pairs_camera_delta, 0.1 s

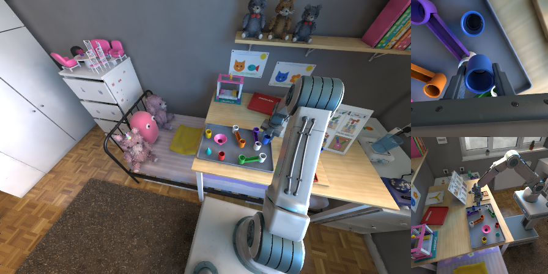R 376 9 848, 0 64 77, 76 50 -41, 38. Base. Camera 783, 0 -63 -77

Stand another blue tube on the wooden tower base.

position x=+51 y=+19 z=-17 rotation rx=+0.0 ry=-0.1 rz=-0.2 grip=-10 | base forward=+0 left=+0 turn_left=+0.0
